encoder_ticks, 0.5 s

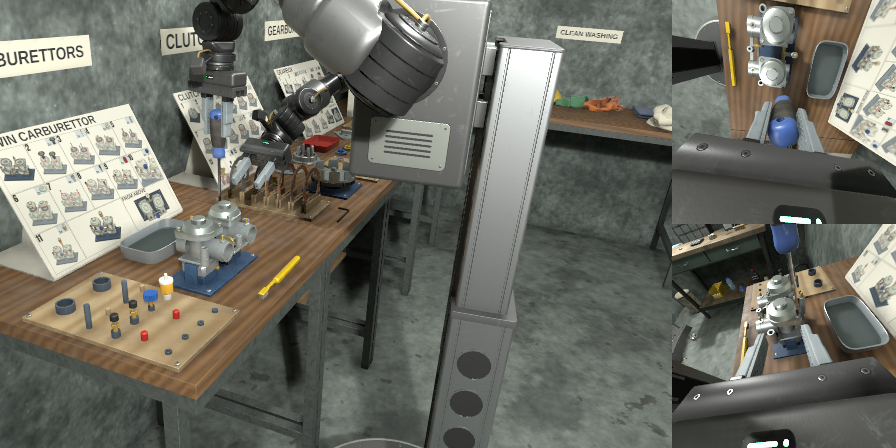R joints 62 59 -98 120 -12 8 -126, 417 -129 1008, 13 90 -42, 99 -15 0, 48. L joints 121 -12 -116 94 -58 28 -88, 455 -56 1137, 1 4 -100, 97 -24 0, 33. Torso joints 851. Base. Camera -19 987 1428, 18 -90 -40, -97 -23 6
2749,2715,934,3410,1912,2137,613,48,3429,1909,732,3113,1388,2372,1049,33,851,0,0,2048

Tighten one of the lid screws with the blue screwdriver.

2747,2714,933,3408,1913,2138,610,48,3357,1932,821,3081,1267,2349,1683,0,853,0,0,2048
